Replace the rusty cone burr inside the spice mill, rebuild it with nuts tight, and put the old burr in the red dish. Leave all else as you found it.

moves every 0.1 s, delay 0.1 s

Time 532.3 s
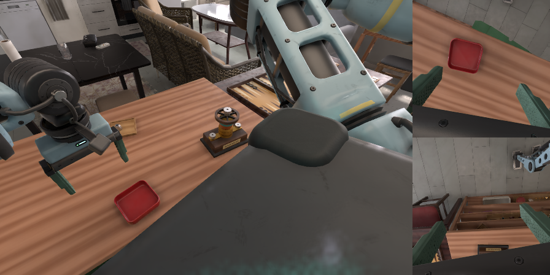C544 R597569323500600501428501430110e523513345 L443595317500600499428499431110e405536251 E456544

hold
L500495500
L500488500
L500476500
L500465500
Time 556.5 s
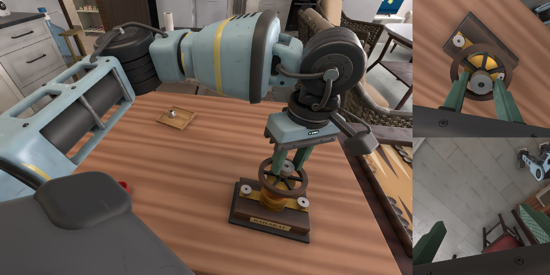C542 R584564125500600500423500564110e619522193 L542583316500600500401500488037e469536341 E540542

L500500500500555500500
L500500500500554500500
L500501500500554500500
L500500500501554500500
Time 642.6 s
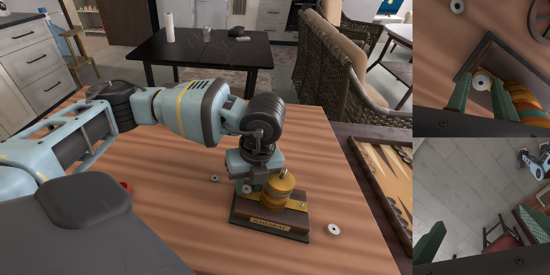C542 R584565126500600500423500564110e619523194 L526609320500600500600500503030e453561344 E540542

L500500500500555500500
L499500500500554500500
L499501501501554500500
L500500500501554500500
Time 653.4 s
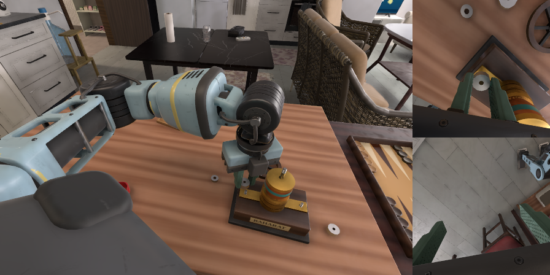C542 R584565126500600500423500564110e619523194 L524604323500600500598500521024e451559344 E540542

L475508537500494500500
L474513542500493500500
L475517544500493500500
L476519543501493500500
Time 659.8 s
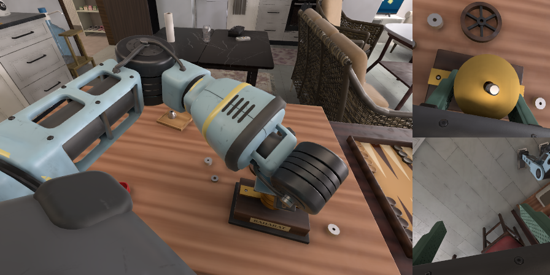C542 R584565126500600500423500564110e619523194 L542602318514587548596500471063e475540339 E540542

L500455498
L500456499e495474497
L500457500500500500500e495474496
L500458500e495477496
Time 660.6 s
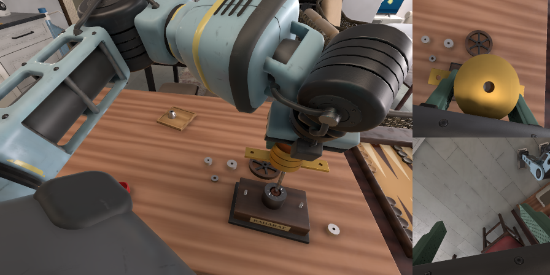C542 R584565126500600500423500564110e619523194 L541571322513587548597500474063e470522338 E540542

L489517549500490500500
L489521550501489499500
L488523550501489500500
L488523549501489500500
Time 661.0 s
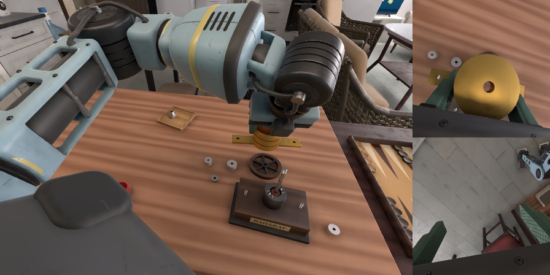C542 R584565126500600500423500564110e619523193 L537579343505587549599500490063e462528341 E540542

L489525548501489500500e489513505
L489527547500490500500e493512503
L490531544500491500500
L491537539501491500500
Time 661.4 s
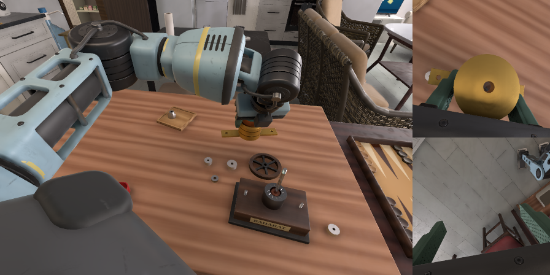C542 R584565126500600500423500564110e619523194 L532591364497587549600501505063e457535344 E540542

L493543531501493500500
L496545522501495499500
L498541511
L500533503
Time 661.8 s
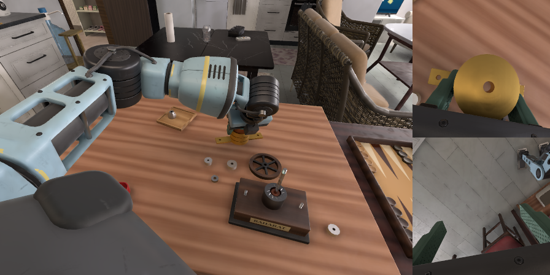C542 R584565126500600500423501564110e619523194 L529610376492587549599500515063e458545344 E540542

L501521500500500500500e505508499
L501512499e504503499
L501503499
hold
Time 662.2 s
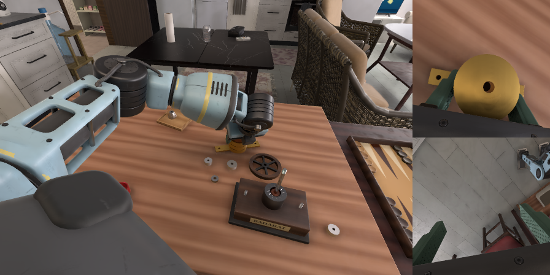C542 R584565126500600500423501564110e619523194 L529619377492587549599500515063e459550344 E540542

hold
L500499499
L500500499
L500502499
L500498499
hold
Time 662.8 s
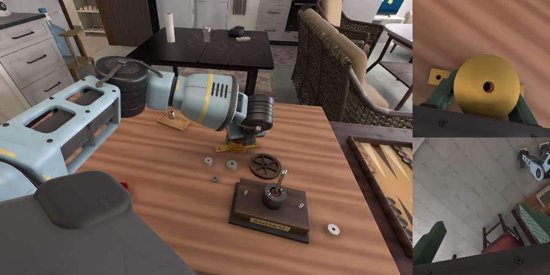C542 R584565126500600500423500564110e619523194 L529620377492586550599500515063e460550344 E540542

hold
hold
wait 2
L500500500500500500513
hold
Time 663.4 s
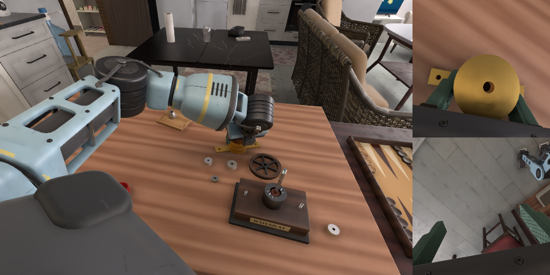C542 R584565126500600500423501564110e619523194 L529620377492587549599500515063e459550344 E540542

hold
hold
L500499500
L500493500
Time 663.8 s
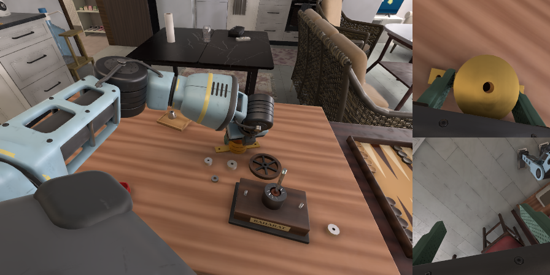C542 R584565126500600500423500564110e619523194 L529619377492587549599500515076e459550344 E540542

L500483499
L500470499
L500458499
L500452498500501500500
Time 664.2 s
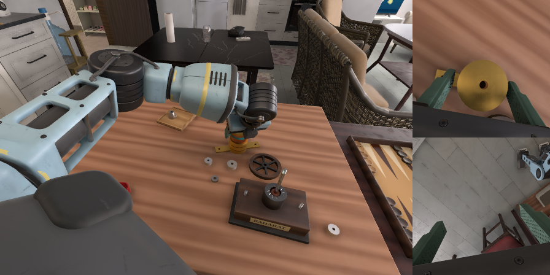C542 R584565126500600500423500564110e619523194 L529610377492587549599500515076e458547344 E540542

L501452494500503500500
L505457482500509500500e492477499
L508464469500516500500e490479499
L509472460500520500500e491484499
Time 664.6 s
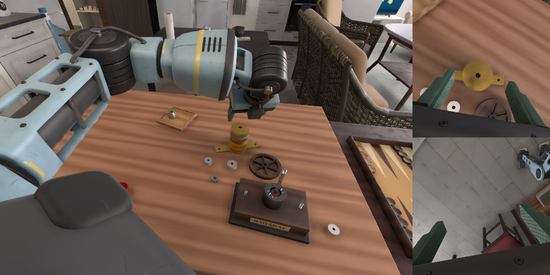C542 R584565126500600500423501564110e619523194 L531590371498587550600500505076e455537344 E540542

L510480455500523500490e492489499
L512486451500524501500e495491499
L512489450500524500500e498493499
L513490449500525500500e500494499
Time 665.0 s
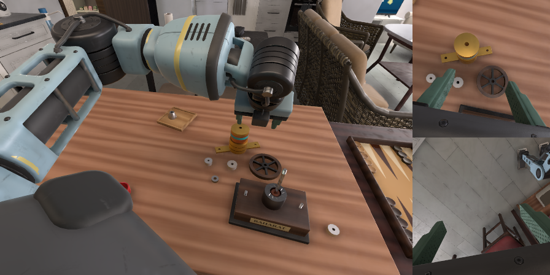C542 R585566126500600500423501564110e619523194 L535582351514587548596500471076e452532344 E540542

L512492449500525500500e502494499
L512496449500525500500e507495498
L512501451500524500500
L510514457500521501500
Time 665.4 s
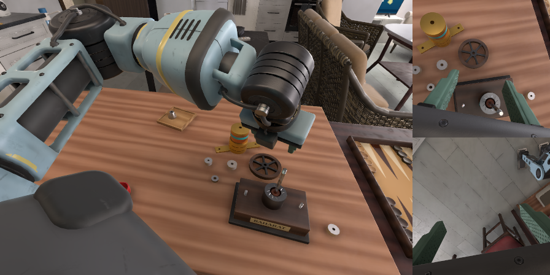C542 R584565126500600500423501564110e619523194 L540579329531586540578500438066e454529343 E540542

L507520468500516500500
L504520482499509500500
L501515494499503500500
hold
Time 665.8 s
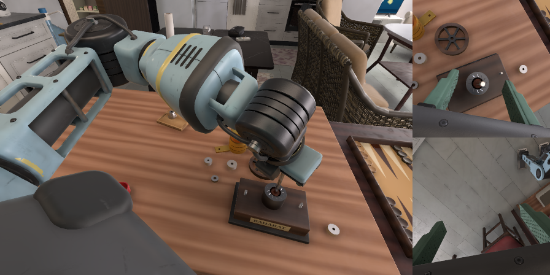C542 R584565126500600500423500564110e619523194 L542586317538587532564500423066e458532343 E540542

L500502501
hold
hold
L500506500
L501514500
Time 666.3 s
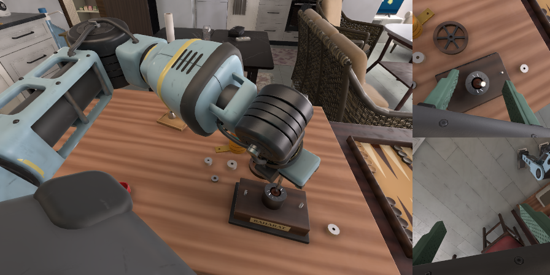C542 R584565126500600500423500564110e619523194 L542588317538587532564500423066e458533343 E540542

L501526500
L502535501e503517502
L501538501e504517501
L501534501
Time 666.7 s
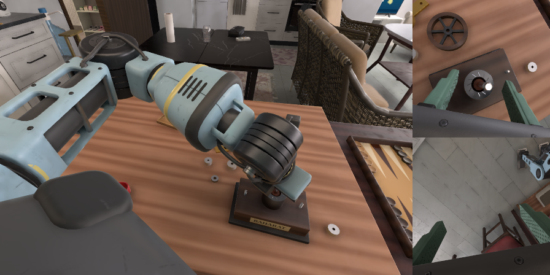C542 R584565126500600500423500564110e619523194 L543600317538587532564500424066e459539344 E540542

L500525500
L500515499
L500507500
L500502500
